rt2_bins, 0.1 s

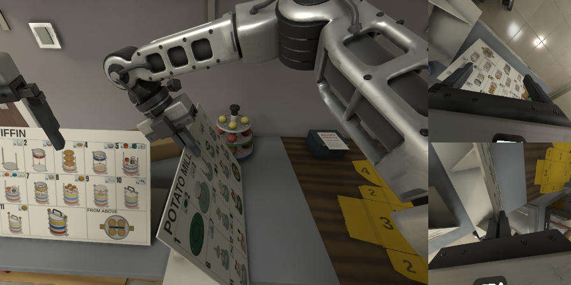R 446 -139 248, -25 -43 -87, -42 -76 50, 3. L 434 138 353, 0 0 -100, 0 100 0, 110. Base. Head -25 36. Camera 120 -37 520, 73 -34 -59, -42 -91 0

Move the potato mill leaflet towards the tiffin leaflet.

0 128 128 126 128 128 128 254 128 128 128 128 128 128 0 128 128 128 128 128
